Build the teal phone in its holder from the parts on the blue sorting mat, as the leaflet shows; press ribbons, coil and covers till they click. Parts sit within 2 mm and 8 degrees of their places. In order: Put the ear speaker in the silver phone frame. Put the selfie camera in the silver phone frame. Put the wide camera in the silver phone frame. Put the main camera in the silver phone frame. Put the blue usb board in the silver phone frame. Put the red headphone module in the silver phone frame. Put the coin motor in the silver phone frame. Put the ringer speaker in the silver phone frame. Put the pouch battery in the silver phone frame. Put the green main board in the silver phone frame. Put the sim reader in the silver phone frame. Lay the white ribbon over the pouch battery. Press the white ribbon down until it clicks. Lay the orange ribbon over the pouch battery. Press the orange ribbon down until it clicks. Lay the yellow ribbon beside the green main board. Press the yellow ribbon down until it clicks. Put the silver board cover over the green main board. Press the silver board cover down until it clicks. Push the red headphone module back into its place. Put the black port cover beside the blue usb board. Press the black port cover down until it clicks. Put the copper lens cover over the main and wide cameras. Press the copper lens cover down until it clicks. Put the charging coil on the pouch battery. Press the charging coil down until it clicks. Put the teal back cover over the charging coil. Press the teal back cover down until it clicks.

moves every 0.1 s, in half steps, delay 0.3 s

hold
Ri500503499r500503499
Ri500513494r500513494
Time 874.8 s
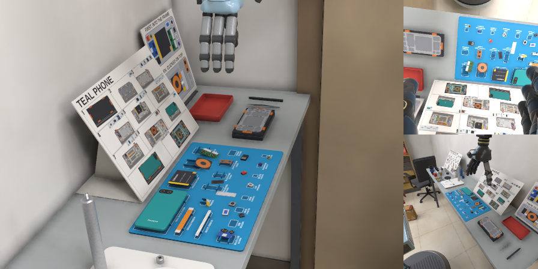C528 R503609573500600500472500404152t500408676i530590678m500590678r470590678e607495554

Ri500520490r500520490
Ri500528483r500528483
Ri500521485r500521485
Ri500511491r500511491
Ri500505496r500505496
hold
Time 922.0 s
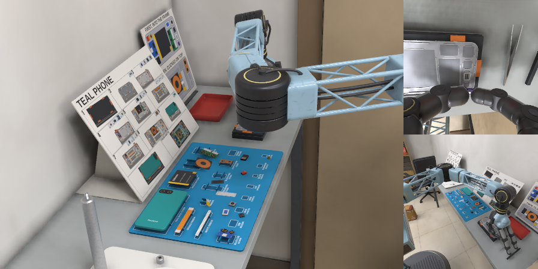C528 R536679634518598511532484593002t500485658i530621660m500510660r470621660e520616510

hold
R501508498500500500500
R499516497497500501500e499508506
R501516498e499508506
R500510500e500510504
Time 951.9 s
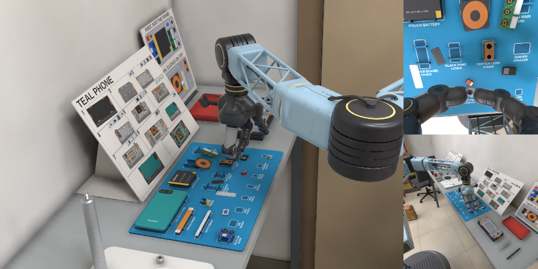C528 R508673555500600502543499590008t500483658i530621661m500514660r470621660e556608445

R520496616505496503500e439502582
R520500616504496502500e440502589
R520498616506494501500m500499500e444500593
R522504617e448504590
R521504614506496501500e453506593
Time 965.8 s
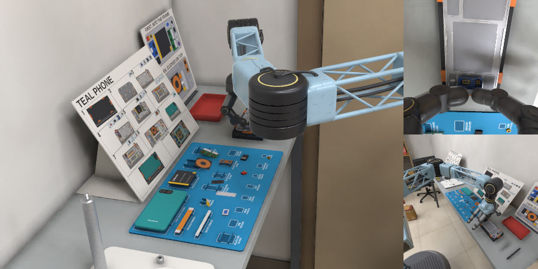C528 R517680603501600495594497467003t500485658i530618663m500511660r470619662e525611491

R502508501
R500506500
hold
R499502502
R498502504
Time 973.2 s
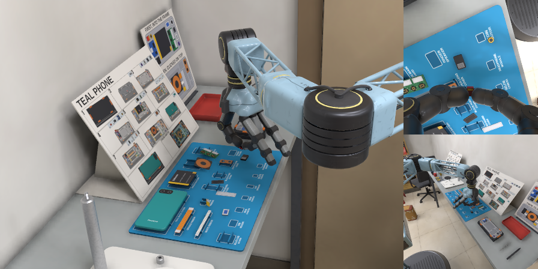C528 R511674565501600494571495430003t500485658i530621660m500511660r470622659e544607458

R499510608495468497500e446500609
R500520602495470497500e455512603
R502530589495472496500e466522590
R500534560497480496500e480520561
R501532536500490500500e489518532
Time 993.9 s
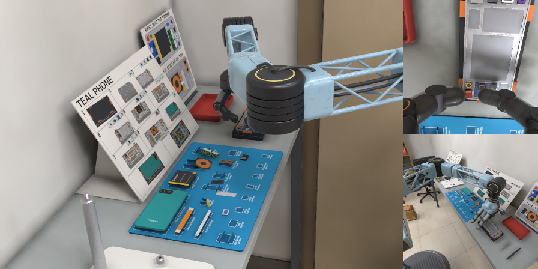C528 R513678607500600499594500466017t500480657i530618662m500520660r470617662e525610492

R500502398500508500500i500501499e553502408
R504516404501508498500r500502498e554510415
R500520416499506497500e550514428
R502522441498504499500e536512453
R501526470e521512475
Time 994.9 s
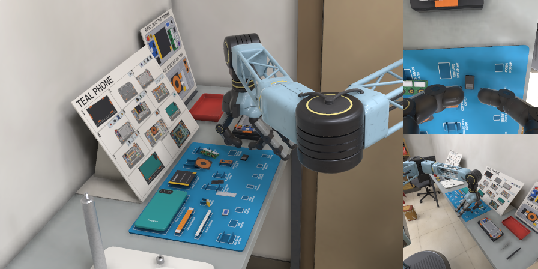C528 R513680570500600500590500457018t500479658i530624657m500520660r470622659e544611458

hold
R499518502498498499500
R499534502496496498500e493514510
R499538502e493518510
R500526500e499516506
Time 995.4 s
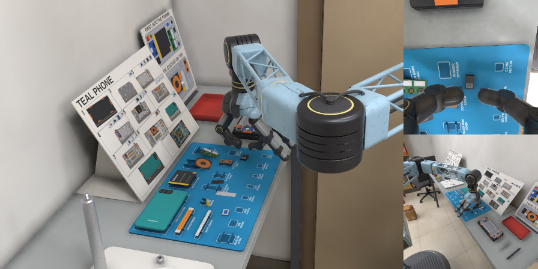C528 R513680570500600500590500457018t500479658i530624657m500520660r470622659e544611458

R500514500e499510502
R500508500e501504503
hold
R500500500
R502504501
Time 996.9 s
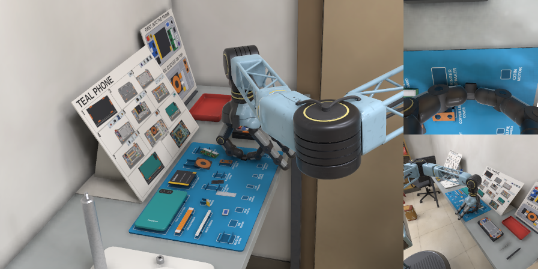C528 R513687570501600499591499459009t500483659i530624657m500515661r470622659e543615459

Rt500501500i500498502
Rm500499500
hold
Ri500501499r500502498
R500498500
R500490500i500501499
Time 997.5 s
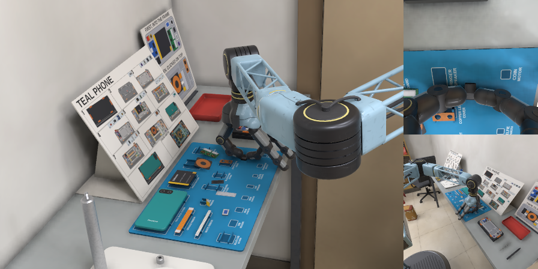C528 R513687570501600499591499459009t500482658i530621660m500514660r470620661e543615459

R501478503i500499501
R505462513499498502500e491480509
R509454527500498504500i500499501e485478517
R520456552501496507500i500501499e475478534
R528462571501494507500i500501499e463478553
R534472592501492507500e452480572
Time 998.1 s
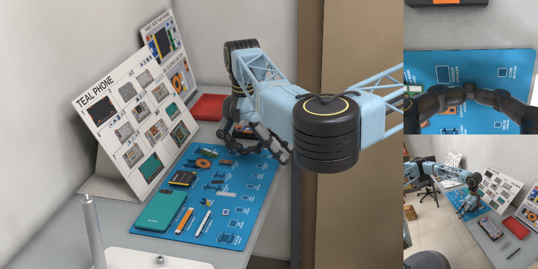C528 R513682572500600498592500460009t500482658i530621660m500514660r470618663e543612460

R537492598501494507500e450492582
R535504594502494510500e453500584
R530510585502494510500e458504578
R523520562e472510558
R514522536501498503500e484514534
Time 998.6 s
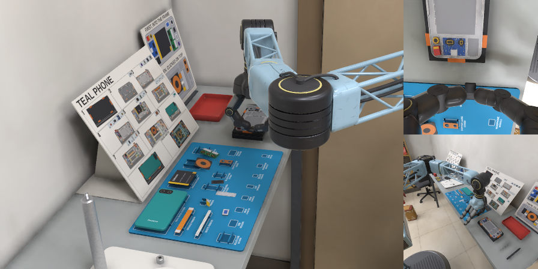C528 R520676591493600499593506464009t500482658i530620661m500514660r470618663e533608474

R507518512
hold
hold
R498500499
hold
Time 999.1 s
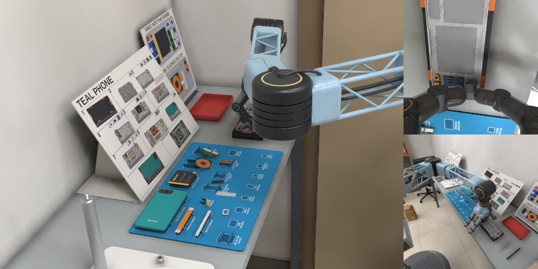C528 R524679602488599499594511467009t500482658i530620661m500514660r470618663e527609487

R500504500
R498510499
R497514501497500501500
R497512501
hold
R500502500
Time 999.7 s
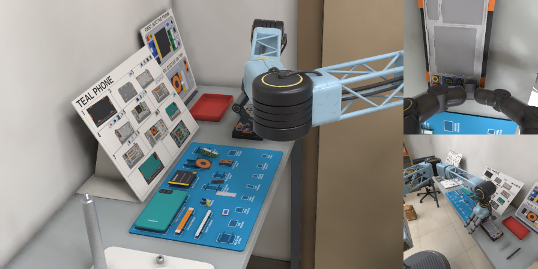C528 R524680602489599499594511467009t500482658i530620661m500514660r470618663e527610487

R502504501
R504502502
R504502502
R505502503
R503502504501500494500
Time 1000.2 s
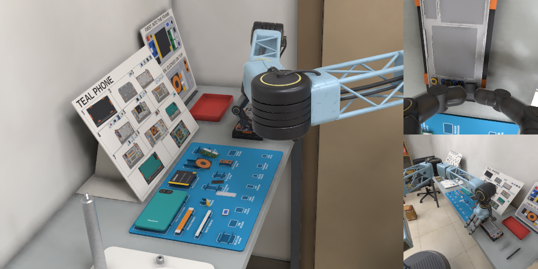C528 R524682603488599498594511467009t500482658i530620661m500514659r470618663e526610488

R499502502501500483500e502522496
R496502500501500479500
R496502498501500485500
Ri500501499r500502498
R498504499t500499501i500501500m500499500r500501500
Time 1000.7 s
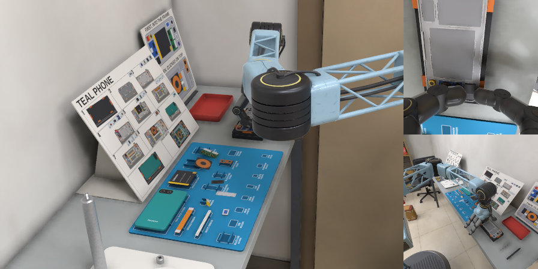C528 R525682603493600499594506467009t500482658i530620661m500514660r470618663e526611488

R498504499m500500499
Rt500498501i500501499m500501500r500501499
Rt500497501r500500501
Ri500499501m500502500r500498502
Rt500496501i500499501r500500501
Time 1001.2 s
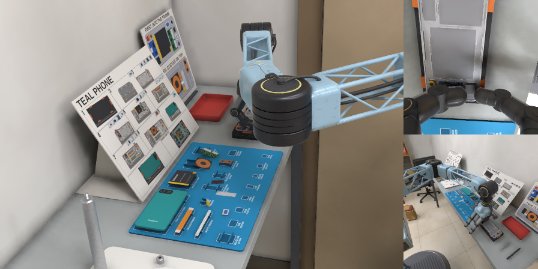C528 R524682603499600499594500467009t500483657i530619662m500515660r470618663e527613487

hold
Rt500496502
Rt500496502
Ri500501500
Rt500496502
hold
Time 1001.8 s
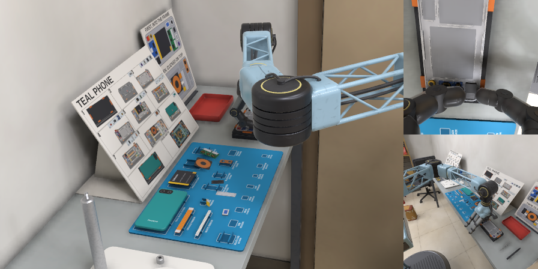C528 R524682603499600499594500467013t500481657i530619662m500517660r470617664e527613487

hold
Rt500497503
hold
R500500500t500495503m500502500
R498488499t500491503i500503498m500506500r500504496
R493472492t500487502i500504496m500509500r500506495e503490495
R474460472t500486501i500505496m500511500r500505496e511482472
R453458449t500490499m500512500r500505496e520482454
R433466430t500492502m500511503r500505496
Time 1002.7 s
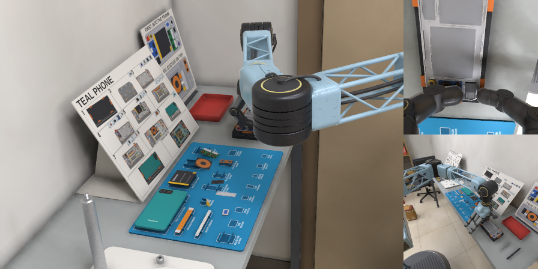C528 R524681603499600499594500467020t500476659i530619662m500519660r470617664e527612487

R426474423t500496502i500501499m500508503e532488438
R423486419500500500500r500503497e534494439
R422490418r500503497e532502442
R420492417e533496449
R422496418r500504496e529500454
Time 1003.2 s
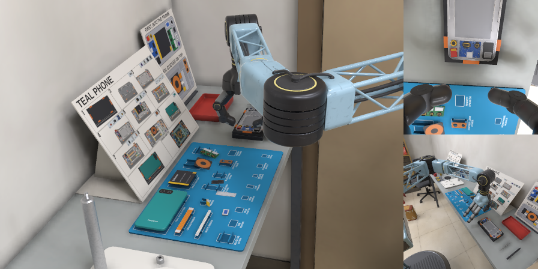C528 R512672590500600499594500467050t500461661i530624658m500535662r470622659e532608476

R423502419e528502460
R422500418e524500465
R423510419e524506469
R422508418r500503497e520502472
R428522423e517510477
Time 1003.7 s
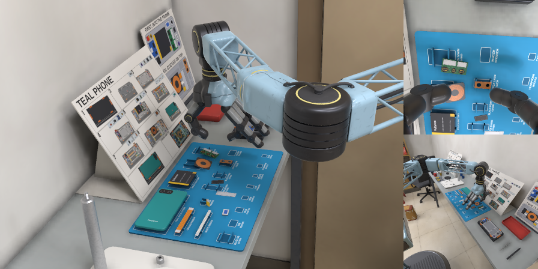C528 R493671569501600500594499467052t500461662i530625657m500537663r470622659e540608464

R433524430e513510482
R453526451r500505496
R472526471
R487518489r500503497
R497508496501500503500
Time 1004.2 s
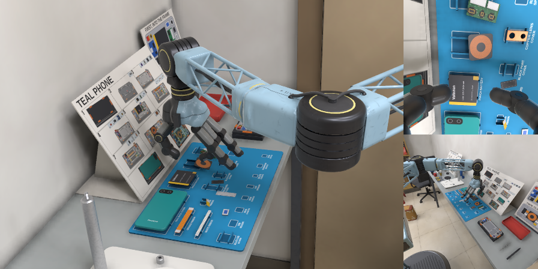C528 R474675550501600500594499467052t500461662i530625657m500537663r470621660e544610458

hold
R502500501
hold
hold
hold
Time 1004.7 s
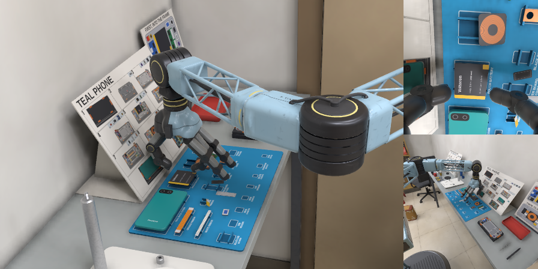C528 R470678546500600500594500467052t500461662i530625657m500537663r470625657e545612456

R501498503
hold
hold
hold
R501516498498498499500e499514502
R504532497496498498500
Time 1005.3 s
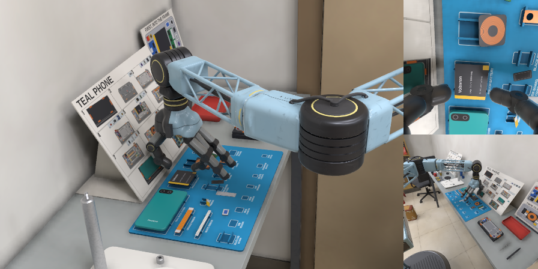C528 R470678546500600500594500467052t500461662i530625657m500537663r470625657e545611457

R503536499
R501526498498500499500
R500516500
R500512500
hold
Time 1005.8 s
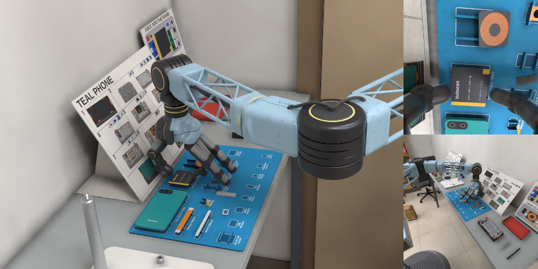C528 R471683546501600499595499468052t500461662i530625657m500537663r470625657e544614457

R500502500
Rm500498497
Rm500495497
hold
Rm500496499
Rm500495500
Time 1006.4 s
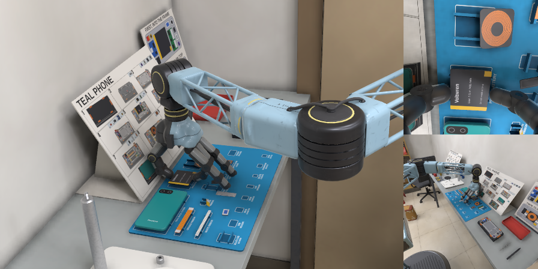C528 R470685546501600498595499468052t500461661i530625657m500536662r470625657e544615457

Rt500502499i500499501m500497499r500498502
Rt500503499i500493505m500497499r500493506
Rt500504498i500493506m500496498r500493506
Rt500504498i500492506r500492506
Ri500493505r500492506
Ri500492506r500493505
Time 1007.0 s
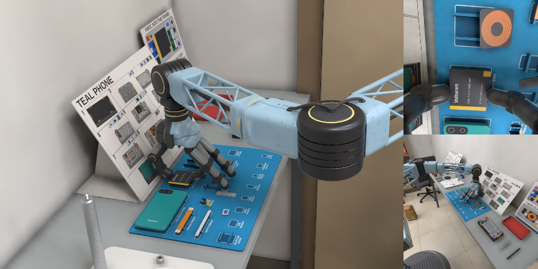C528 R471685546501600498595499468047t500461661i530620660m500532660r470621660e544615457

Ri500494504r500493505
Ri500495503
R502498501
R502488501e500502500
R503474504
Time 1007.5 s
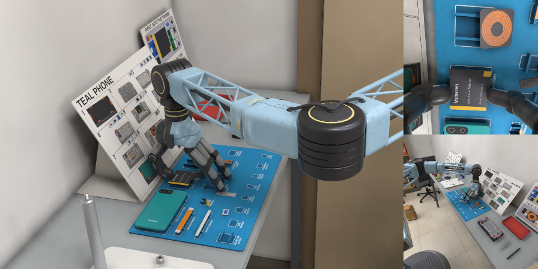C528 R471685546501600498595499468046t500462659i530610668m500532660r470610668e544615457

R514462518
R527454537e490478506
R544456561
R556464578502500501500e483486523
R565474591e477490529
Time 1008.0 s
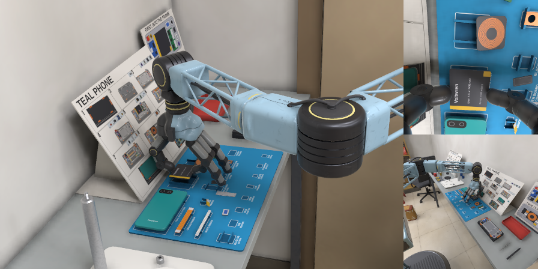C528 R472680548501600499595499468046t500462659i530608669m500532660r470609669e544613457

R568480595503500499500e473494534
R570486595503500499500e472496540
R569488597e469498545
R571494598503502499500e468502549
R569496597503502499500e468500553
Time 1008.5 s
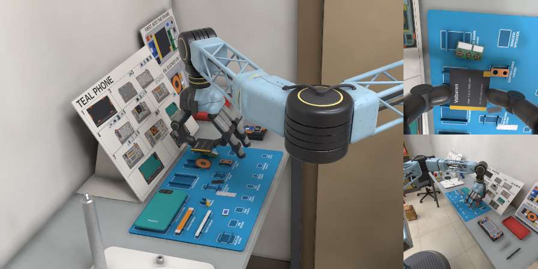C528 R487673568500600499595500468046t500462659i530608669m500532660r470609669e540609463

R570500595503500499500e466504557
R570502595503500499500e467504564
R569506597e465506568
R570514595503500499500e466508570
R565518591504500502500e470510572
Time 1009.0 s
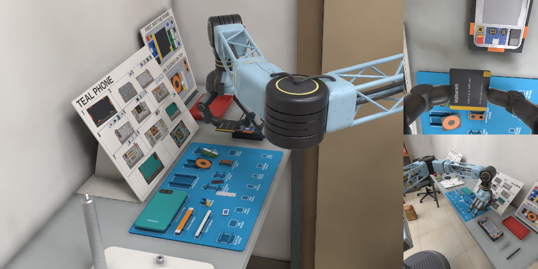C528 R505671592499600501595501468046t500462659i530608669m500532660r470609669e532609477

R561528580
R545530559
R527526537503500499500e491522529
R510520516
hold
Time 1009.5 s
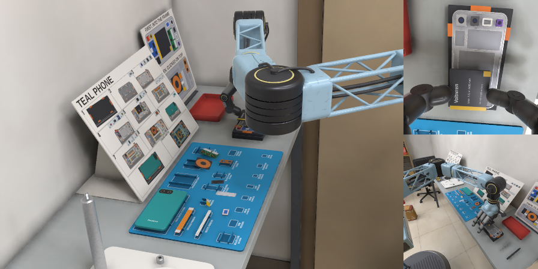C528 R521676614498600502595503468046t500462659i530608669m500532660r470609669e524610495

hold
hold
hold
hold
hold
hold
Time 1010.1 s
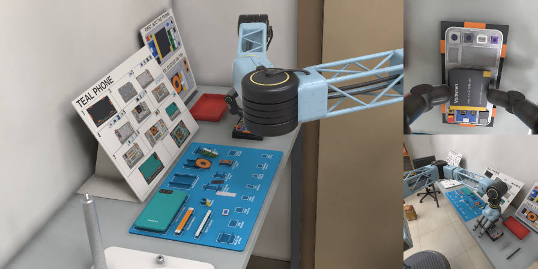C528 R523680618498600503595503468046t500462659i530608669m500532660r470609669e522613499

hold
R501506498497502501500
R502512496496502500500
R501514498
R500510500
hold
R500502500
R501502498
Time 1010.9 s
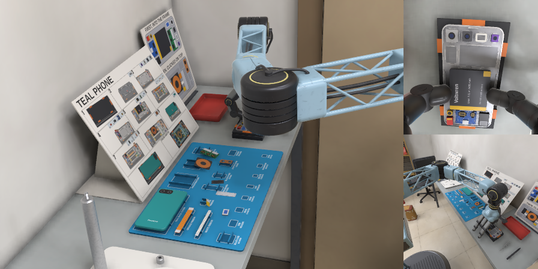C528 R523682617498600501594502467046t500462659i530608669m500532660r470609669e522613500

R502502496
R503502495
R503502495
R502502496496500498500
R501502498493500497500
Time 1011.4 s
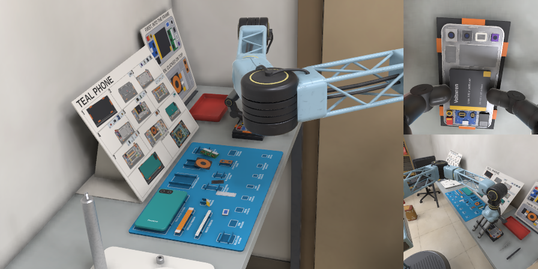C528 R523682617498600501594502467046t500462659i530608669m500531660r470609669e522613499

R500502500
R499504502t500502500m500497499e497504510
Rt500501500m500499499e499512506
Rt500499501m500500499
R502502501m500501500
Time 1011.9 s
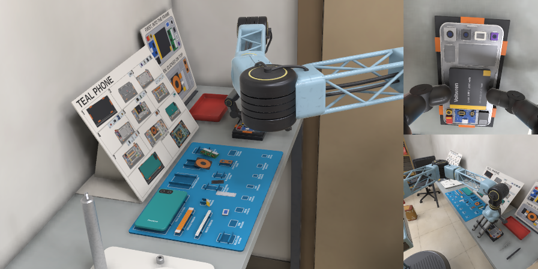C528 R523682616499600499594500467046t500462659i530608669m500531660r470609669e522612501

Rt500498502
Rt500498503m500502500
Rt500497505
Rt500496504
hold
R499506502499500497500
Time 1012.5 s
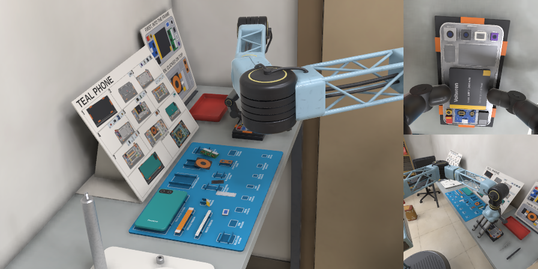C528 R523682617499600499594500467048t500461660i530608669m500533660r470609669e522613501

R499504502
R499502502t500496501
Rt500496499
R497502501
Rt500498498
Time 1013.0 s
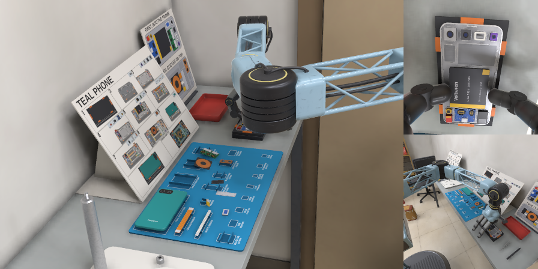C528 R523681616499600499594500467049t500461662i530608669m500534660r470609669e522613501

Rt500498499
hold
Rt500499502
R500492500t500502501m500498500
R500478500t500503500
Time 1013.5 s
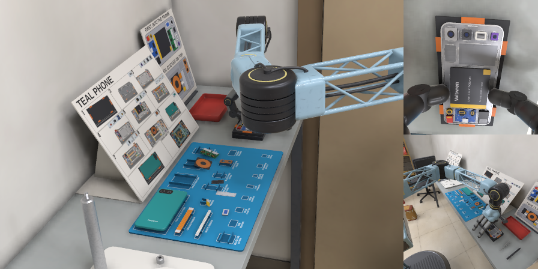C528 R523681617500600498594500467052t500458660i530608669m500534660r470609669e522613501

R489466486500502500500t500503500i500504498m500500501r500504498
R470460466501506503500t500503498i500510493m500502500r500510493e511482463
R450464443501508503500t500503497i500512492m500502500r500511491e519486442
R438472430501508503500i500511492r500509492e524490432
R432482425501510503500i500507494r500509492e527494431
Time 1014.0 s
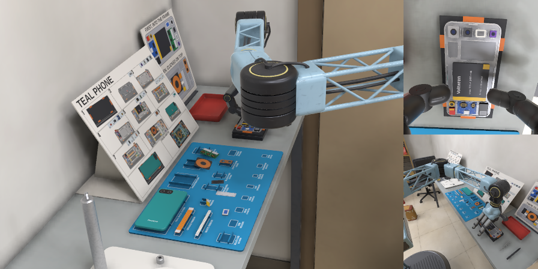C528 R522677615500600498594500466049t500460660i530610668m500533660r470612668e522610501

R431494422503510504500i500503497r500509492e529502430
R429500422503510504500i500502498r500509492e531504431
R430510420503510504500i500503497r500505496e531508435
R432516423500508504500r500505496e529512443
R440524431500508504500i500505496r500501498
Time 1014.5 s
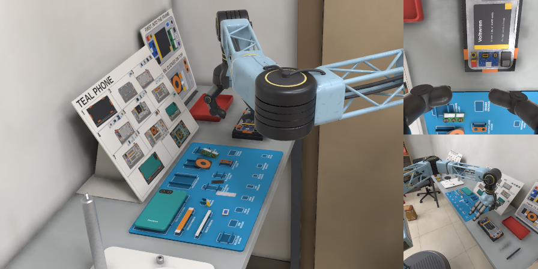C528 R506671597498600501591502458048t500463657i530621661m500534660r470621661e528608485

R453530449501506503500i500503497
R471532468501504503500i500504496r500502498
R486526487r500503497
R495512496r500503497e500514496
Rr500505496
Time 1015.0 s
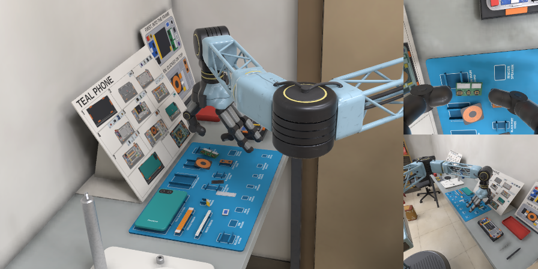C528 R491677581496600502587505452048t500463657i530623659m500534660r470621661e535611471

Rr500505496
hold
R500504500r500502498
R498518499498500499500
R496532498
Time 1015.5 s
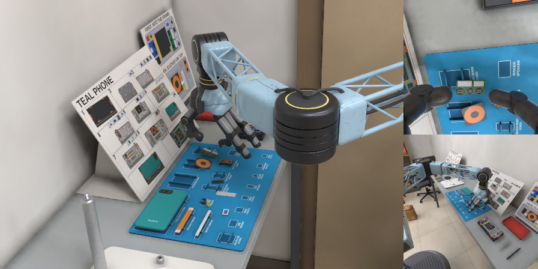C528 R490679580495600502587506451048t500463657i530625657m500534660r470624658e536613470

R498534499498500499500e498516504
R498526499e500516500
R500516500e500510500
R500510500e500506500
R500504500e501504503
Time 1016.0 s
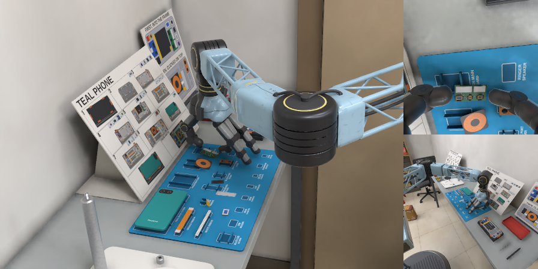C528 R489685579496600501587504451048t500463657i530625657m500534660r470625657e535615470

hold
Rt500503500m500497500
Rt500505500m500495500
R500500500
Rm500495500
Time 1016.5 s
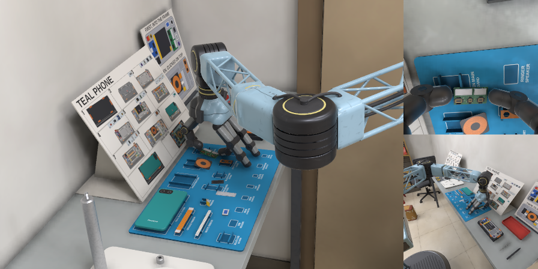C528 R489687579496600501587504451048t500463657i530625657m500534660r470625657e535616471

Rt500505500m500495500
Rt500501500m500499500
Ri500497503r500497502
Ri500495504r500496504
Ri500495505r500495504
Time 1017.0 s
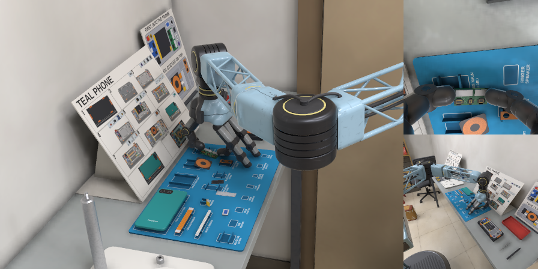C528 R489687579496600501587504451039t500468658i530625657m500530660r470625657e535617471

Ri500495504r500495504
Rr500498501
Rt500501500i500499501m500498499
Rr500501499
hold
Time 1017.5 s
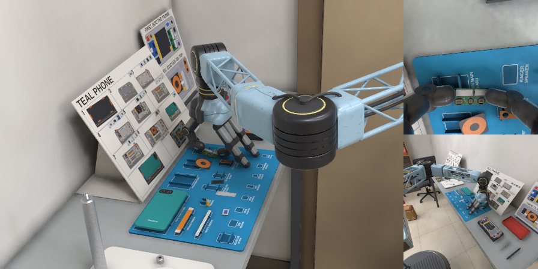C528 R489687579496600501587503451039t500467658i530621661m500530660r470620661e535616471

R499500502t500501500
R499498502
R500494500
R500492500
R503488499t500501500
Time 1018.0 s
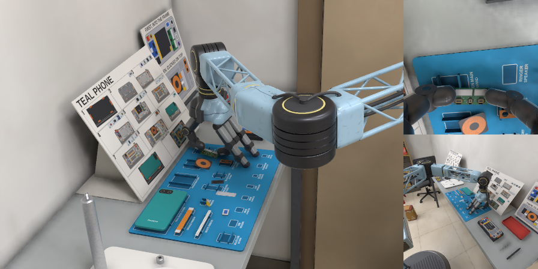C528 R489686579496600500587503451038t500468658i530621660m500529660r470619662e535616471

R503486499
R503486499
R502490501
R500494500
hold
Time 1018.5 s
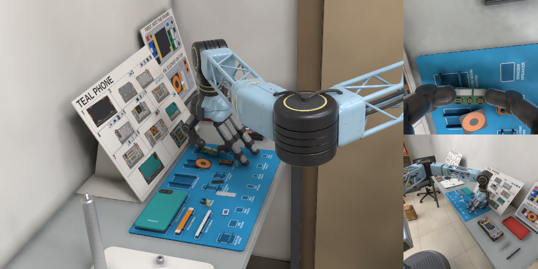C528 R490684579496600501587504451037t500468658i530621661m500529660r470616664e535615470

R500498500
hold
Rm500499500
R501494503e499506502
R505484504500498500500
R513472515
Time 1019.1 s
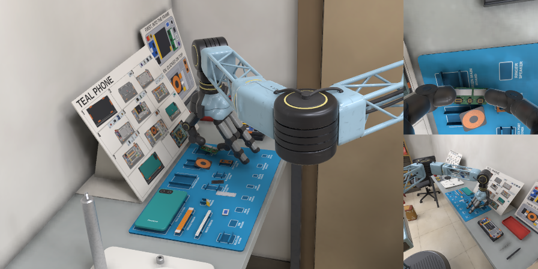C528 R490683579496600501587505451037t500468658i530621661m500529660r470616664e535613470

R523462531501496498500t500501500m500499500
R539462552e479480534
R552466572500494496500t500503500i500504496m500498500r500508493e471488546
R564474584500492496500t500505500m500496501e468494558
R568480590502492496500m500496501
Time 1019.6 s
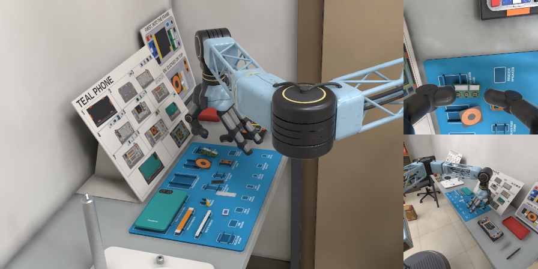C528 R493677583496600502588504453035t500469658i530621661m500528660r470616664e534611472

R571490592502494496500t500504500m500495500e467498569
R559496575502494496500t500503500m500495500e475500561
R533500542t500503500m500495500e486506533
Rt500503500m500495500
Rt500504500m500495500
